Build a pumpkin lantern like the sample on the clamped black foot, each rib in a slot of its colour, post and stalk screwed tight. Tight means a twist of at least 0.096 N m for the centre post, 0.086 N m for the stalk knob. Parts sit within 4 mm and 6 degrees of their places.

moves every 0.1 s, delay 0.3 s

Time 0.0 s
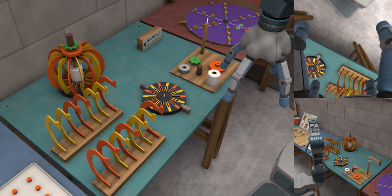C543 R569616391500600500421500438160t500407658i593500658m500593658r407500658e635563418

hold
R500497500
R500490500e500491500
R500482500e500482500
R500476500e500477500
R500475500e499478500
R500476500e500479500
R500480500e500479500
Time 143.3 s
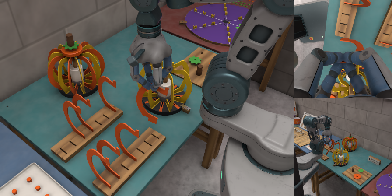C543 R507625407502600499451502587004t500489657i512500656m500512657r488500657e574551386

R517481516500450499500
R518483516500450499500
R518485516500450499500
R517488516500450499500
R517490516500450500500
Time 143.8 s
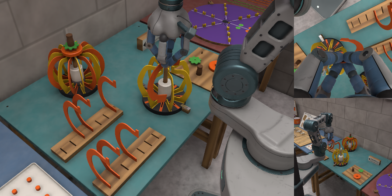C543 R516613415499600500401499513004t500489657i512500656m500512657r488500657e585553392

R518493516500450500500e515498509
R518497516500450500500e514498508
R517505516500450500500e512500503
R516513515501452500500e514501503
R514526512502460500500e515501505
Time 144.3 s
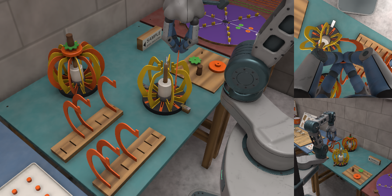C543 R526609424500600500430500428004t500489657i512500656m500512657r488500657e592552396

R511536509503470501500e515501504
R506537505505482503500e518504502
R503530502508492506500
R500523503509498506500
R496520506508500506500
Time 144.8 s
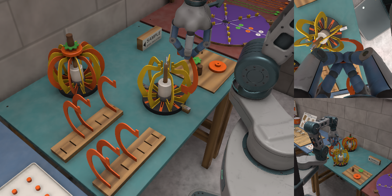C543 R532623430497600503487502401004t500489657i512500656m500512657r488500657e599552398

R492523508506500505500e502498506
R492525509505500504500e496493510
R495522506e494492510
R498517502m499483490e496494508
R499509500
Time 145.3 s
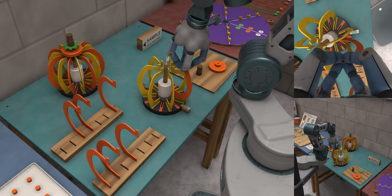C543 R529636434488598515489514402004t500489657i512500656m500512657r488500657e603553400

hold
Rm499483490
Rm499483490
Rm499483490
R499501500m499483490
R498502500m499483490
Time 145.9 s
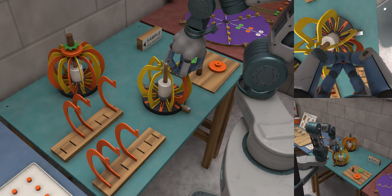C543 R529640434487598516489515402004t500489657i512500656m500512657r488500657e601551403

R498503500500501500500m499483490e498497504
R498503499m499483490e498497505
R499506499m499483490e498497504
R500508500m499483490e497497503
R500506500m499483490
Rm499483490
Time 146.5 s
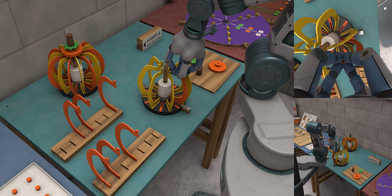C543 R528642434487598516488515402004t500489657i512500656m500512657r488500657e599550404

Rm498483490
Rm498483490
R501501500t500508496i488500493m499487493r513500493
R502504500500500501500t500503499i496500498m500496498r504500498
R502507501499500502500t500499500i501500500m500501500r499500500
R501505501t500497500i503500500m500503500r497500500
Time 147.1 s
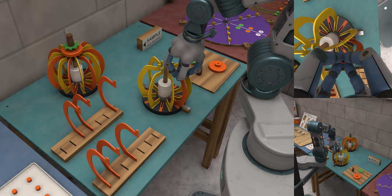C543 R528644434487598516488515402004t500489657i512500656m500512657r488500657e599550405

Rt500495500i505500500m500505500r496500500
Rt500496500i504500500r496500500
hold
Rt500498500
R500499500m500501500r499500500
